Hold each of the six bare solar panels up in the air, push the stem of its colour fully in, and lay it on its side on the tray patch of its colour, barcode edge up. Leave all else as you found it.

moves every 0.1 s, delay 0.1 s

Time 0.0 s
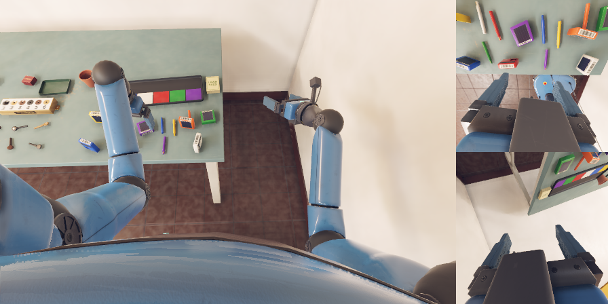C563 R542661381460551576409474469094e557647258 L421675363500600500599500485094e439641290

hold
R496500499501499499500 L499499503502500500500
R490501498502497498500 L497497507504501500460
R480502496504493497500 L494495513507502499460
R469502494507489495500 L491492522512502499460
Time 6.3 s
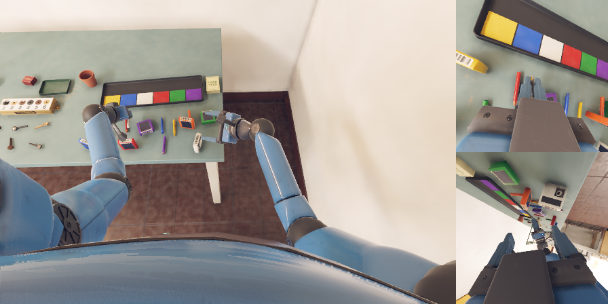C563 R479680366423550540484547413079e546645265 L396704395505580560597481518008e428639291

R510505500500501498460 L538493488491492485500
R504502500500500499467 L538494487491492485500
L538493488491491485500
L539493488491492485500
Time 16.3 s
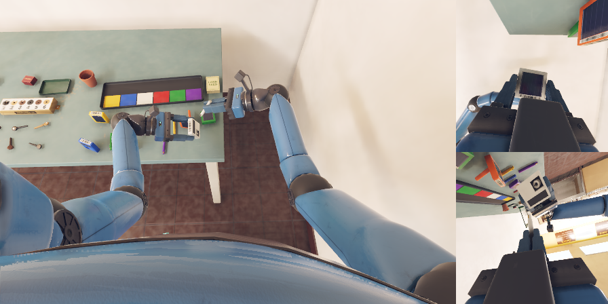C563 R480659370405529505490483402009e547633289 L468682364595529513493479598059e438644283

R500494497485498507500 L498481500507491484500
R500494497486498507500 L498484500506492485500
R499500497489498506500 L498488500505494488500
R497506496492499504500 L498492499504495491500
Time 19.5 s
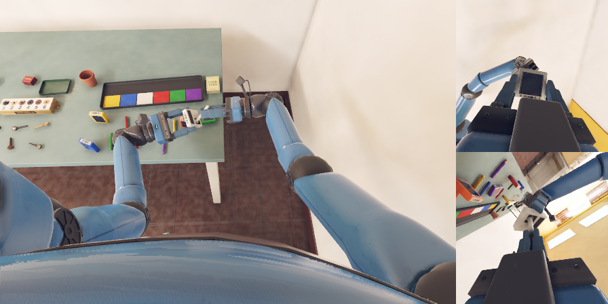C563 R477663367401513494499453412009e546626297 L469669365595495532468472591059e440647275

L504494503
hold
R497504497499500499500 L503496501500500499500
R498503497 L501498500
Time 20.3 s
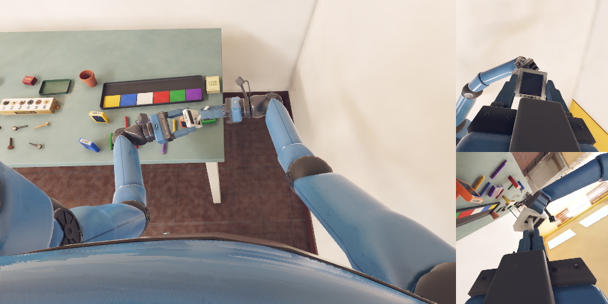C563 R477663367401513494499453412009e546627296 L469669365595495531469472591059e439647276

hold
hold
R501499500500500500511 L499500500
L500499500500499500500
R500499500
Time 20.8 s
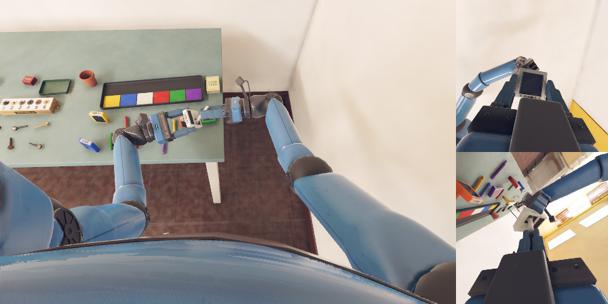C563 R477663367401513494499453412010e546627296 L469669365595495531469472591059e439647276

hold
hold
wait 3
R506503498
R511506496
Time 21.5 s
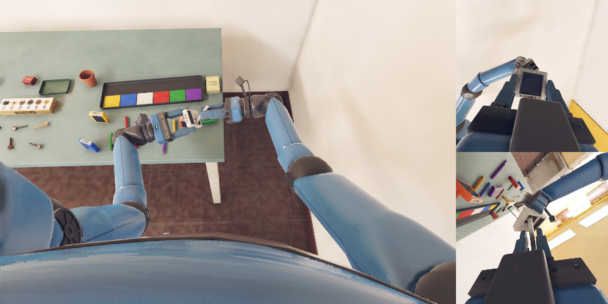C563 R477663367401513494499453412020e546627296 L469669365595495532468472591059e440647275

R514507495503499498500 L499500502
R514505494506497496500 L496499505499499501500
R510500497510495494500 L490499510496496502500
R503495499513493492500 L484499514495493502500
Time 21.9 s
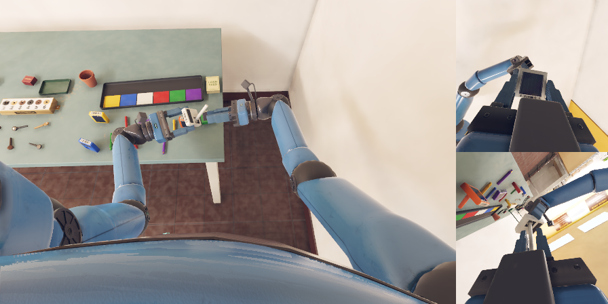C563 R482666365402517493499457410020e548629294 L468669366595496532468473591059e439646276

R499493500514492490500 L481499518494492503500
R499493500514492490500 L479499520493491504500
R500493500514493490500 L478498521493491504500
R500494500515493490500 L479499521493491503500
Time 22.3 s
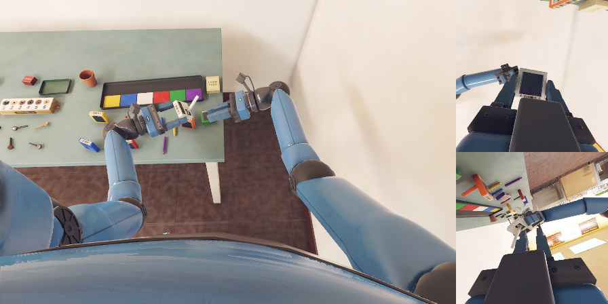C563 R483663365407534487506479402020e548628295 L459669375589505545457481588059e437646277

R500494500515492490500 L479499521493491503500
R500494501514492491500 L478499521493491504500
R500495502514492491500 L478498521493491504500
R499495502514492490500 L479499520493491504500
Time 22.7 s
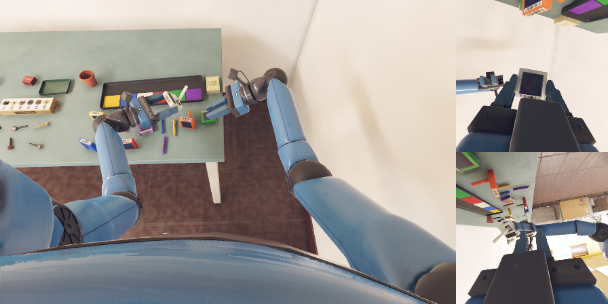C563 R483661365415551486516500401020e546628294 L449668385582515555446487584059e435644281

R500494501515493490500 L478499520493491504500
R500494501515493490500 L478499520493491503500
R500495501514492490500 L478498520493490503500
R500495502514492491500 L478499520493490504500
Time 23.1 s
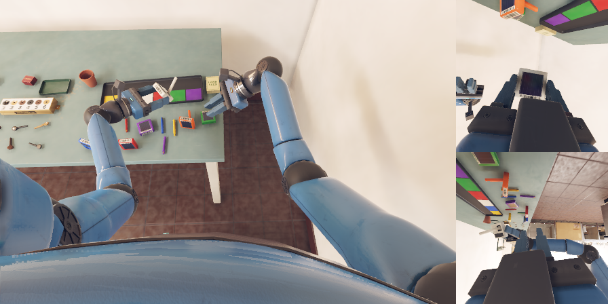C563 R483659366424564489527516405020e543628294 L441668393574524562437493578059e432642285

R501495503514493491500 L478499520493491504500
R501496503514493490500 L478499520493491504500
R500496502515492490500 L478499519493491504500
R500495502515492490500 L478499519493491504500
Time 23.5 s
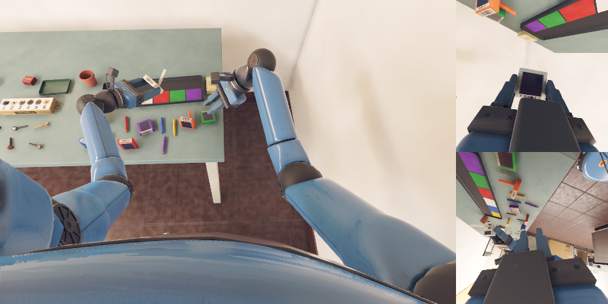C563 R483656367437578498543533416020e540628293 L430668403562537570426497567059e429640290

R500495502514493490500 L477498519493491504500
R501495503514493490500 L478499519493491504500
R501495503515492490500 L478499519493491504500
R501495503515492490500 L478499519493491504500
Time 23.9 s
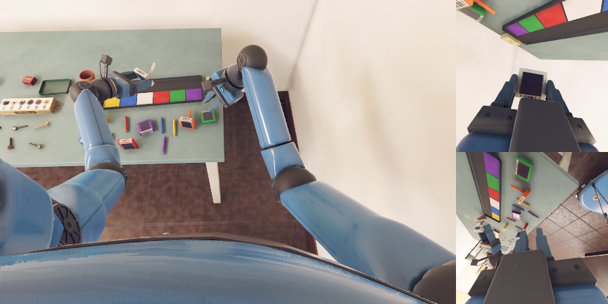C563 R484654369449585510558543431020e537629291 L420667411550548572418500557059e426635296

R500495503514493491500 L477498519493491504500
R500495504514493491500 L477498518493491504500
R500495504514492490500 L478498518493491503500
R500495503515492490500 L480498516494492503500
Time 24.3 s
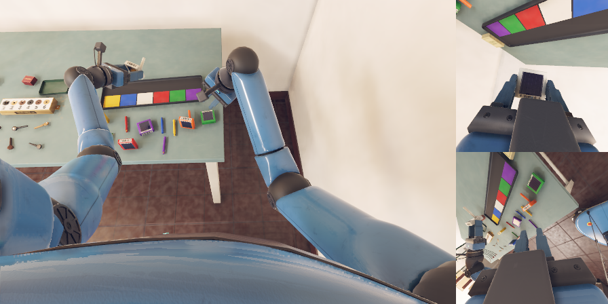C563 R484652370460588524572547448020e535631288 L410667420537558572411500545059e423629304

R500495503515493490500 L485498512495494503500
R501495504515493490500 L491499507497496502500
R500495503514493490500 L496499503499498501500
R500494503514493491500
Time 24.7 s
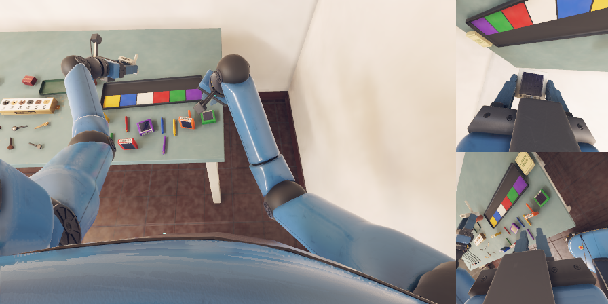C563 R484650372469587538583545466020e533633284 L404667425530564571408500538059e421623310

R500495503515492491500
R500496504515492490500
R499495504515493490500
R499496503514493491500
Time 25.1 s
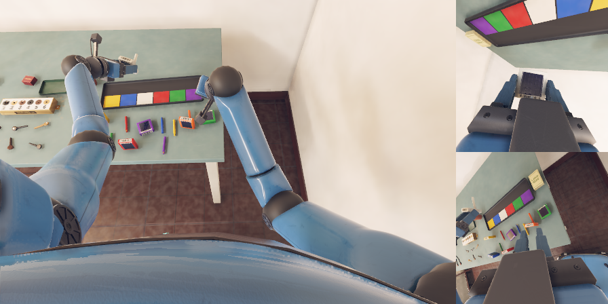C563 R484648374476580556592536488020e532636279 L404667425529564571407500538059e420623311

R500496503512494492500
R500497502510495493500
R500498501506497496500
hold
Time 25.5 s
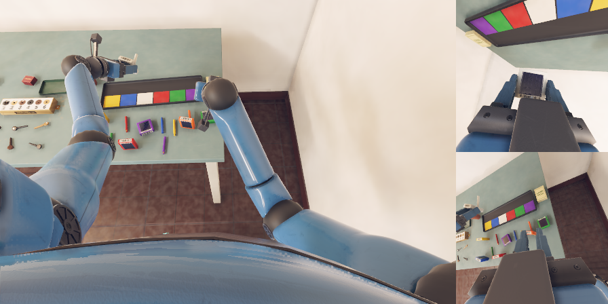C563 R483647375480572566597526501020e532639274 L404667425529564571407500538059e421623311

R500499500501500500500
hold
hold
R500502499 L500501499
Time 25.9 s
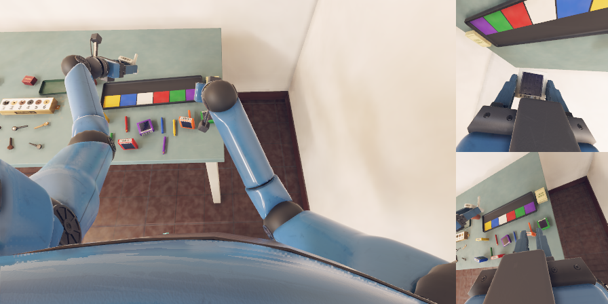C563 R483646375480571567597526502020e532639273 L404667425529564571407500538059e420623311

R500506499e500506500 L500506499e500507500
R500513500e500514501 L500513500e500514500
R500519500e500519501 L500519500e500519500
R500524501e501521499 L500523501e500519501
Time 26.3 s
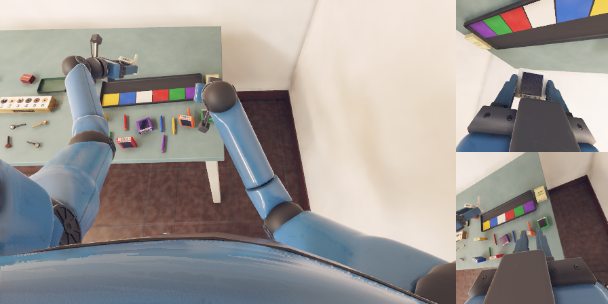C563 R483647375480571567597526502020e532638274 L404667425529564571407500538059e420622311

R500525500e501521499 L500525500e500520501
R500522500e500521499 L500521500e500520500
R500519499e500520500 L500519499e500520500
R500518499e500520500 L500518499e500520500
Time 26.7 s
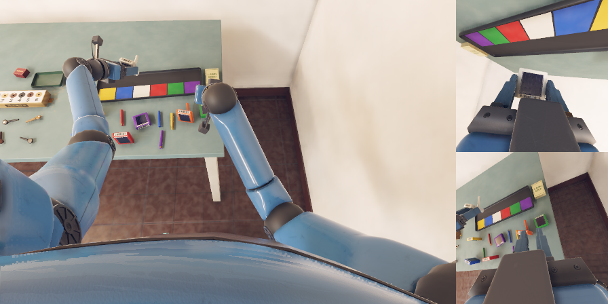C563 R483649375480571567597526502020e533638273 L404669425529564571407500538059e420621311

R500519499e500520500 L500518499e500520500
R500519500e500519501 L500518500e500520500
R500519500e500520500 L500519500e500520500
R500519500e500520501 L500519500e500520500
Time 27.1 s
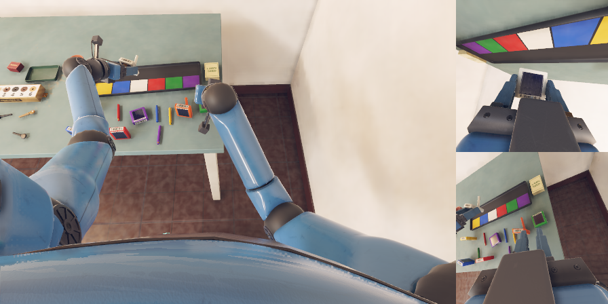C563 R483648375480571567597526502020e533638273 L404668425529564571407500538059e420621311

R500519500e500520500 L500520500e500520500
R500518500e500520500 L500519500e500520500
R500515500e499519501 L501514500e501521499
R500508499e499514502 L501508499e501516499
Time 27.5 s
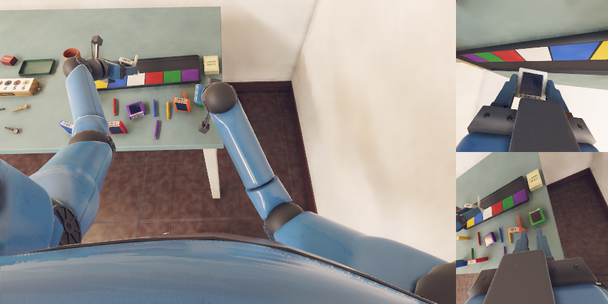C563 R483648375480571567597526502020e533638273 L404668425529564571407500538059e420621311

R501502499 L500502499
hold
hold
hold
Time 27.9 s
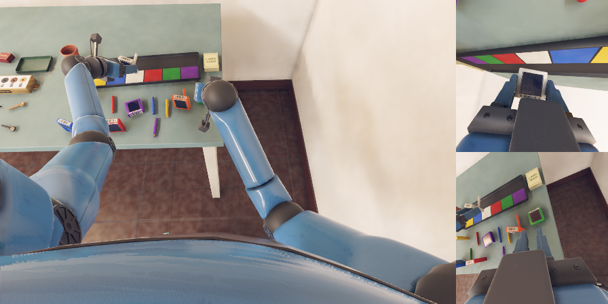C563 R483646375480571567597526502020e532639273 L404667425529564571407500538059e421623311

hold
L500505500
L500510500
L500514500
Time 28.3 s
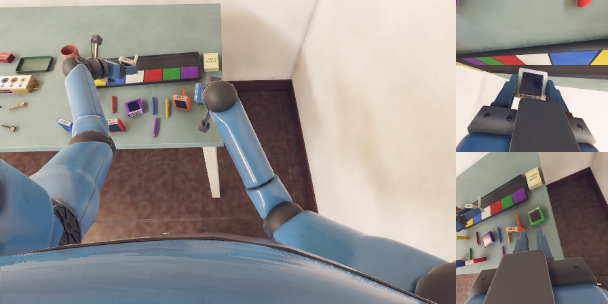C563 R483647375480571567597526502020e532639273 L404668425529564571407500538059e420623311

L500516500
L500512500
R500500500 L500506499
L500502499
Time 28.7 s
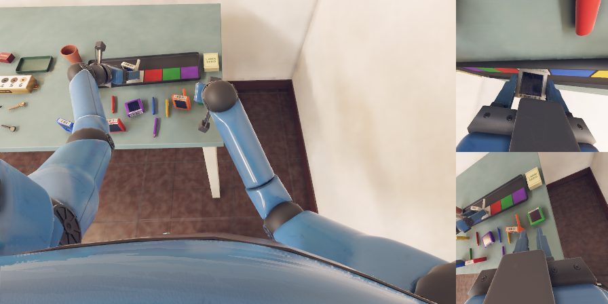C563 R483647375480571567597526502020e532639273 L404674425529564571407500538059e420621312

hold
hold
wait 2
L500501500499500500511
hold
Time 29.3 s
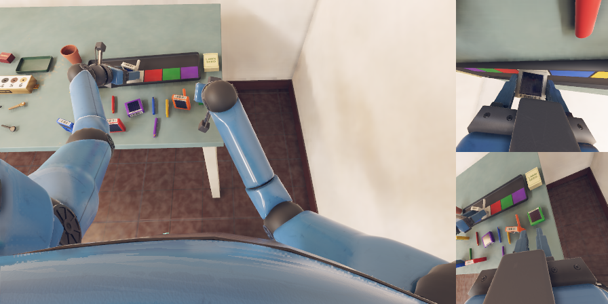C563 R483647375480571567597526502020e532639273 L404674425529564572407500538059e420622312

hold
hold
hold
hold
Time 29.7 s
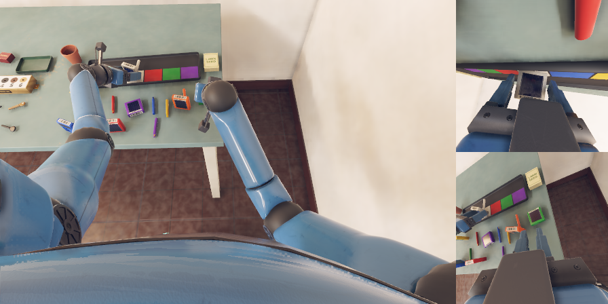C563 R483647375480571567597526502020e532639273 L404675425529564571407500538070e420621312

hold
hold
R499504503501499498500 L499493498
R498509506502498497500 L498486495
R497516511503497495500 L497479491501501501500
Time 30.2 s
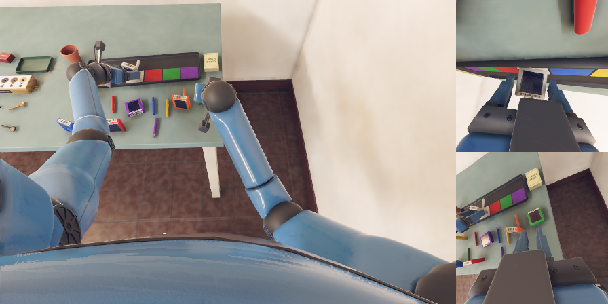C563 R483647376480571568597524502020e532639273 L404673424529564571407500538070e420622311

R496522516504497493540 L496474489501503502500
R495525519505496493540 L495480488500508504500
R495526520505495492540 L496490487500513506462
R495526521505495492540 L496496488501515507500
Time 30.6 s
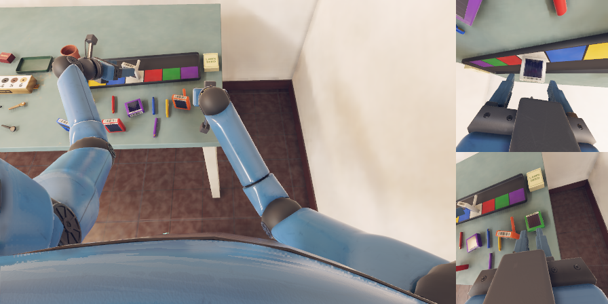C563 R481658383484568571599514510022e531638275 L402664419532565569411496545070e420625308

R495525520505496492540 L496501488501517507500
R496521516505497493529 L496502488501518508500
R496515511504497495500 L496501487501517508500
R498508506 L496502487501517508500
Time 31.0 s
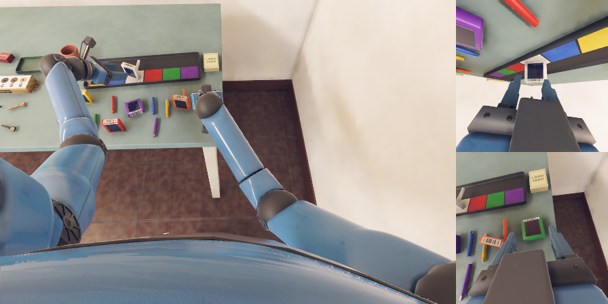C563 R479668391487565575599501516073e529635279 L400664414541568561427485566038e416623308

L496502487501517508500
L495501487500517509500
L495502487500517509500
L495502487501517508500
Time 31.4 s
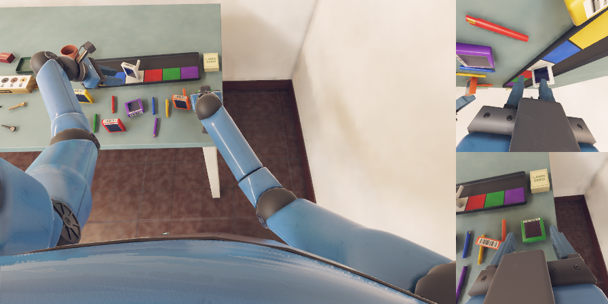C563 R479669392487564575599500517073e528634280 L398665408546574550449476583032e413619310

L495503487501517508500
L495502487501517508500
L495502487500517508500
L495502487500517508500
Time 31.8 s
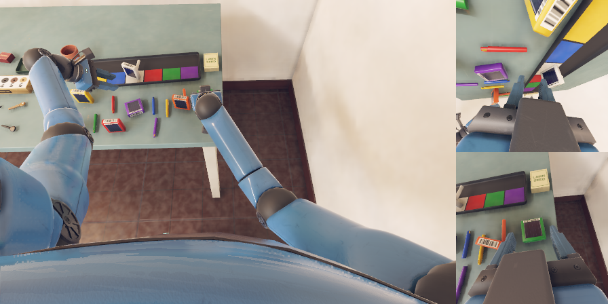C563 R479669392487564575599500517073e528634280 L396666402548579539476470592032e410616312

L495501488501517509500
L495503487501517509500
L494503487501517508500
L493502487500517508500
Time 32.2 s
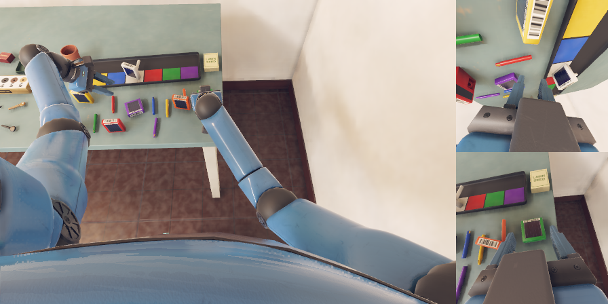C563 R479669392487564575599500517073e528634280 L393667396546584527505467594032e409614313

L494502487500517508500
L494502487501517508500
L494502487501517509500
L494502487501517509500
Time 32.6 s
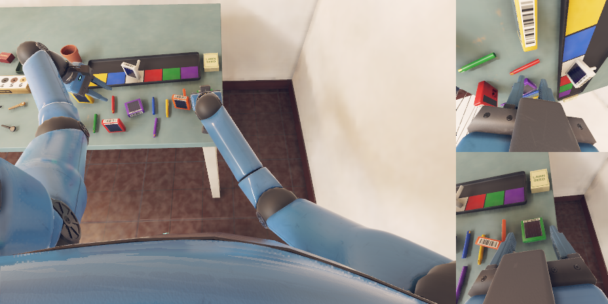C563 R479669392487564575599500517073e528634280 L390669391541590517533468589032e409613313

L494502488501517508500
L493502488500517508500
L493502488500517508500
L494502488501517508500
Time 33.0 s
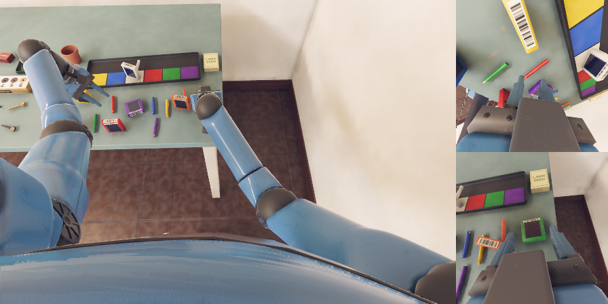C563 R479669392487564575599500517073e528634280 L387670385532594508559473576032e410615313

L493501488501517509500
L493501488501517509500
L493502488501517508500
L493502488500517508500
